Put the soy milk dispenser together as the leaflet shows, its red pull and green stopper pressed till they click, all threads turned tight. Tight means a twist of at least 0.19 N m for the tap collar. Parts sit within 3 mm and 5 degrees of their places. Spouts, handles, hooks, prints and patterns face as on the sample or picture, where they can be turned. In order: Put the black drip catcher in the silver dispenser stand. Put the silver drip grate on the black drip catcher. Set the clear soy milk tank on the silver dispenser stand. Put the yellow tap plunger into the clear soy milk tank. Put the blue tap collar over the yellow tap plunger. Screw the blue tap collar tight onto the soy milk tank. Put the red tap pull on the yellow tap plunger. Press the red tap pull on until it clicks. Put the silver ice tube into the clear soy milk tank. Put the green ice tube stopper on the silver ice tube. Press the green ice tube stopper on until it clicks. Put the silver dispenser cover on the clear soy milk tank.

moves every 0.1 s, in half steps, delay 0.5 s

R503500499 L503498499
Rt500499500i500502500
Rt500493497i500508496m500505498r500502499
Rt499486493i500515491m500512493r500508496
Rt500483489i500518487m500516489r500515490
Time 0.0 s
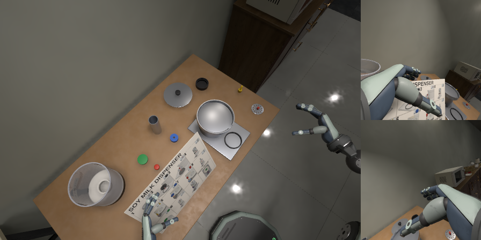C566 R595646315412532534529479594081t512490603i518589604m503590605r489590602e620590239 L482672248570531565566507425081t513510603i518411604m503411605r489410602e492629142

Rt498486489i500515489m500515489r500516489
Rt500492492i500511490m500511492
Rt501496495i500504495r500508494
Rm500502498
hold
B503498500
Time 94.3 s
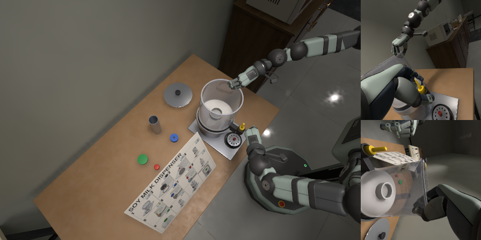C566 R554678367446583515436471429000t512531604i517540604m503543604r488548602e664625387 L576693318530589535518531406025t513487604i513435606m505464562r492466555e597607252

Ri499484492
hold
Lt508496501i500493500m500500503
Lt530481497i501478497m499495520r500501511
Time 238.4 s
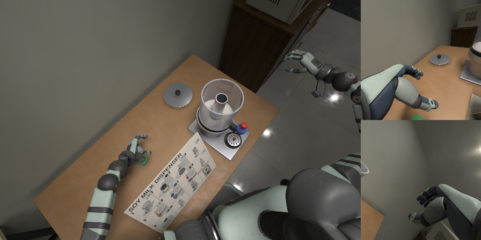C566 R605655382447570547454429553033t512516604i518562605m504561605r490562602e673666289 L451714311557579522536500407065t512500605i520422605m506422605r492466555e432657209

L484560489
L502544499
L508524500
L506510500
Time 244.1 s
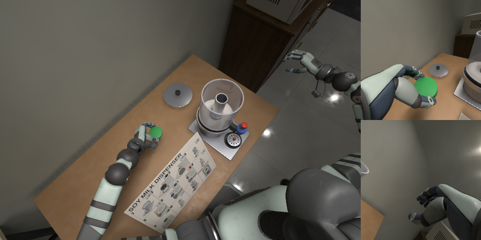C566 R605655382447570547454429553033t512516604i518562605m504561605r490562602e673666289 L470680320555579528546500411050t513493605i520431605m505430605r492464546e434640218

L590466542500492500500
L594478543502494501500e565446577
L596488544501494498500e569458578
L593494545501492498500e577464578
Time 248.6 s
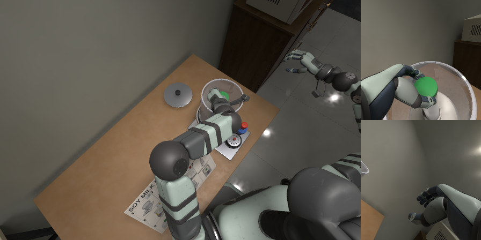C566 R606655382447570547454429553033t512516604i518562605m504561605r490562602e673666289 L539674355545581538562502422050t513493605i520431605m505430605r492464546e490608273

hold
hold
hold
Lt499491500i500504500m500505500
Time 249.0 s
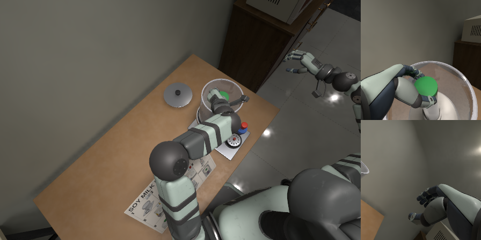C566 R606655382447570547454429553033t512516604i518562605m504561605r490562602e673666289 L539673355545581538562501422050t514493605i520431605m505430605r492464546e490608273

L499502496t501500500i500500501m500501500
Lt500501500i500499500m500499500
hold
Lt499501500i500499500m500499500
Li500499500m500499500
Lt499505500i500495500m500495500
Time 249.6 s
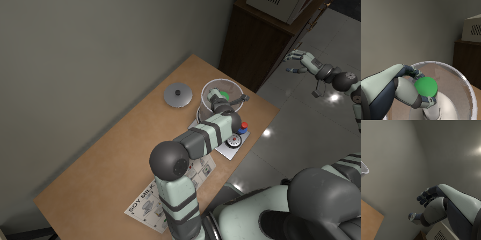C566 R606655382447570547454429553033t512516604i518562605m504561605r490562602e673666289 L539674355545581538562501422051t513494605i521430606m505430606r492464546e490608273

Li499494500m500493500r500501504
Lt500503500m500495500
Lm500498500r500501504
Lr500501505
hold
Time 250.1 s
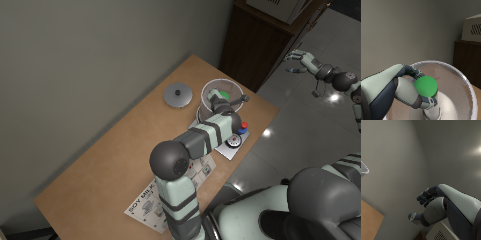C566 R606655382447570547454429553033t512516604i518562605m504561605r490562602e673666289 L539674355545581538562501422055t513496605i521428606m505428606r492464546e490608273

Lr500501504
Lr500500502
L499484498
L499456498
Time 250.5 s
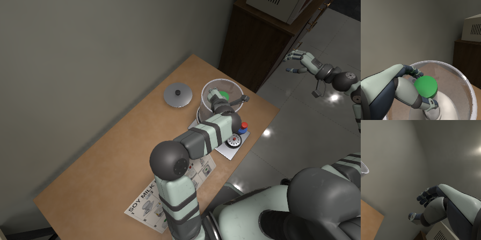C566 R606655382447570547454429553033t512516604i518562605m504561605r490562602e673666289 L539674355545581538562501422064t513499605i520423606m505422606r492465551e490608273

L499452496
L499474496
hold
hold
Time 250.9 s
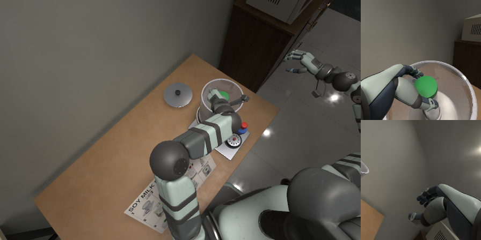C566 R606655382447570547454429553033t512516604i518562605m504561605r490562602e673666289 L539674355545581537562501422064t513499605i520423606m505422606r492466555e490607272

hold
hold
L499496496499510510500t500499500m500501500
L501494498496520522500t500495500i500504500m500505500
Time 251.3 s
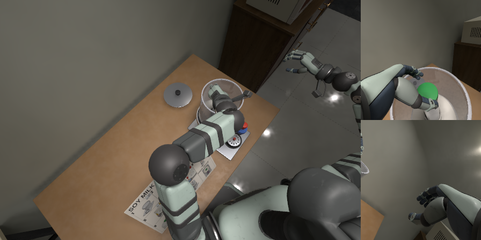C566 R606655382447570548454429553033t512516604i518562605m504561605r490562602e673666289 L539666355545581538562501422064t513499605i520423606m505422606r492466555e490605270

L502494501497522526500
L502494501497524524500t500495500m500505500
L502494499499524525500t500496500i500504500m500505500
L501494498501522525500t500496500i500504500m500505500
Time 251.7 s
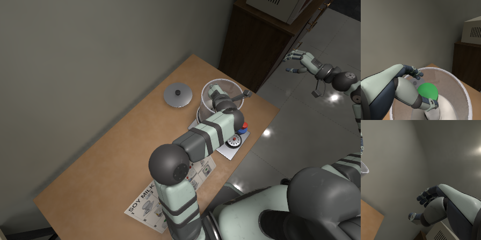C566 R606655382447570547454429553033t512516604i518562605m504561605r490562602e673666289 L539667355545581537562502421064t513499605i520423606m505422606r492466555e491605270

L502496499501522525500t500496500i500504500m500505500
L502498499503522526500t500496500i500504500m500505500
L502498499505522526500t500496500i500504500m500505500
L501498496505522524500t500496500i500505500m500506500
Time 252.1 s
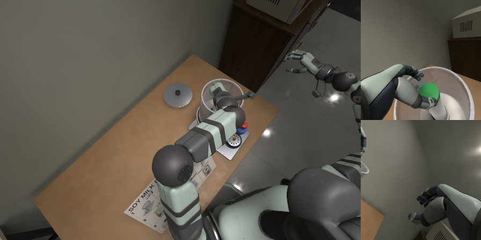C566 R606655382447570547454429553033t512516604i518562605m504561605r490562602e673666289 L540666355535590528546510412055t513494605i520427606m505428606r492466555e493604269

L501500496507522525500t500496500i500505500m500506500
L501502496509520526500t500496500i500505500m500506500
L501502496509518521500t500496500i500506500m500506500
L501502496508516517500t500496500i500506500m500506500
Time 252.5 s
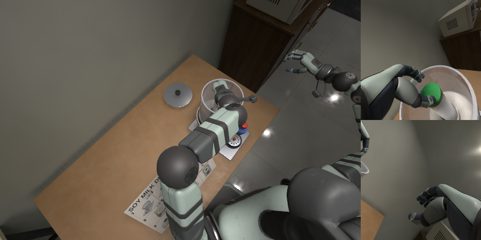C566 R606655382447570547454429553033t512516604i518562605m504561605r490562602e673666289 L540666355521595524527518406044t513490605i520432606m505434606r492466555e497602268

L499502498507510512500t500496500i500506500m500506500
L499504496504506507500t500495500i500506500m500506500
Lt500495500i500506500m500506500
Lt500495500i500506500m500506500
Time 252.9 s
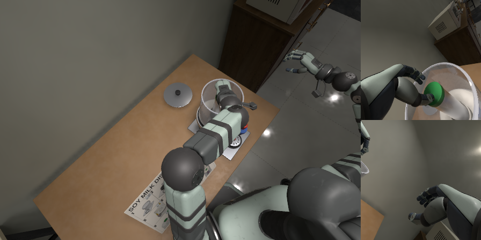C566 R606655382447570547454429553033t512516604i518562605m504561605r490562602e673666289 L540666355505596528505528404032t513485605i520439606m505442606r492466555e499601266

L499500498t499495500i500506500m500506500
Lt499495500i500506500m500506500
Lt500494500i500507500m500505500
Lt500494499i500507499m500504499
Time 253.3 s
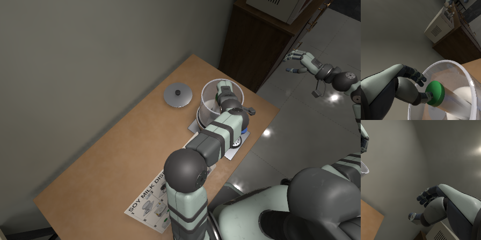C566 R606655382447570547454429553033t512516604i518562605m504561605r490562602e673666289 L540667355501595531498531405021t513480605i520445606m505448606r492466555e499601266

Lt500494500i500505499m500502499
Lt500495500
Lt500496500
L497502497t500495500
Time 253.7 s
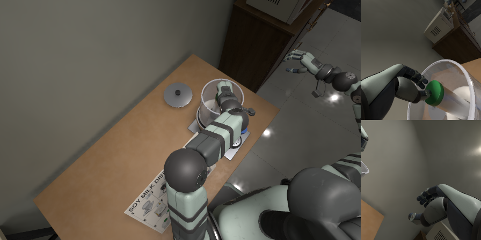C566 R606655382447570547454429553033t512516604i518562605m504561605r490562602e673666289 L540667355501595531498531405008t512474605i520452606m505456606r492466555e499601266

L497506497t500494498i499502499m500503499
L497508497t502482492i497509496m499509495r500500498
L499510498t503477489i497512495m498511494
L499510498t501486494i498507497m499506496r500500497
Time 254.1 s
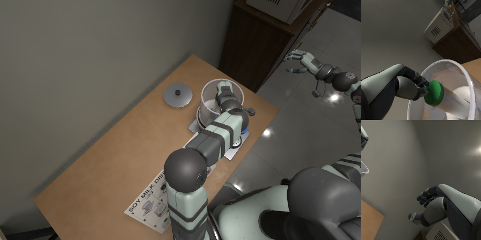C566 R606655382447570547454429553033t512516604i518562605m504561605r490562602e673666289 L540667355501595531498531405000t513468605i520458605m505458605r492466555e499601266

L499508498t500496498i499503499m498501499
L499508496t500499499i498500500m498499500r500500498
L499512496t500499499r500500498
L497514497t501493497i499505498m499504498r500499498
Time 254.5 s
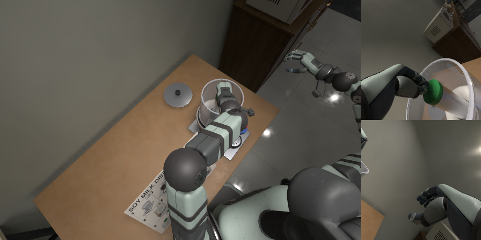C566 R606655382447570547454429553033t512516604i518562605m504561605r490562602e673666289 L540669355501595531498531405000t513464604i519459605m506460605r492466554e499601267

L497518497t503479489i496513494m499512493
L498520499t506468478i494520489m498518488r500499499
L498524499t506468477i493520489m498518488r500499498
L499528496t506469477
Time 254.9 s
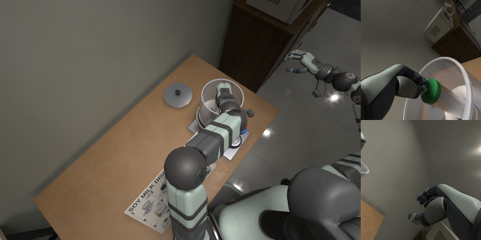C566 R606655382447570547454429553033t512516604i518562605m504561605r490562602e673666289 L540670355501595531498531405000t513463603i520458606m505458605r492466552e499602267

L499532496r500499498
L499536496t506470478m498517489
L500538494
L497544495i494518489
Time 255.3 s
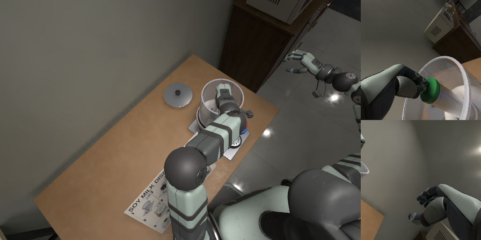C566 R606655382447570548454429553033t512516604i518562605m504561605r490562602e673666289 L540671356501595533499533405000t513459601i520460605m505460603r492465550e499602268

L497548495
L498502501500500500500t504476484i495515492m499514492r499499498
Lt502483489i497511495m499510495
L499502504t501490494i499507497m499506497
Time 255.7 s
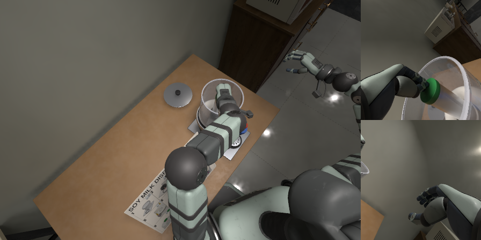C566 R606655382447570548454429553033t512516604i518562605m504561605r490562602e673666289 L540671356501594534499534406000t513457601i520460605m505460603r492464548e500602268

Lt500498498i501503499m499502500r500499498
Lt499505500i503499500m500498502
Lr500501501
Lr500501503
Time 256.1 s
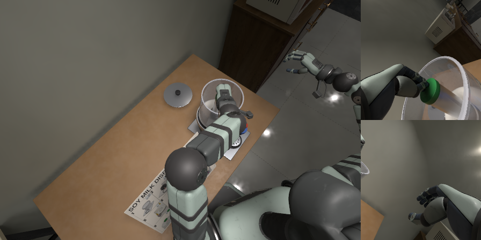C566 R606656382447570547454429553033t512516604i518562605m504561605r490562602e673666289 L540671356501594535499535406000t513458601i520460605m505461603r491463546e500602268

L499492498t498504501r500502504
L499482496r500501503
L499482496r500501502
Lr500500502
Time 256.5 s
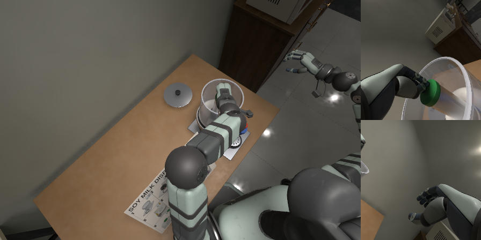C566 R606655382447570548454429553033t512516604i518562605m504561605r490562602e673666289 L540671356501594535499535406000t513460600i522459605m504462603r491463545e500602268

hold
L499498498
L496496499
L483474501499498498500
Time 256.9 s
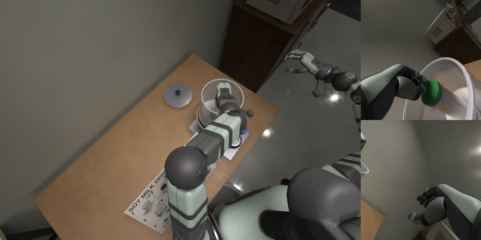C566 R606655382447570547454429553033t512516604i518562605m504561605r490562602e673666289 L540669357501594534499534406000t513461600i522458605m504462604r491465549e500601267

L465448505498494493500
L440444508497490489500
L418458512496486486500
L408472515494484486500
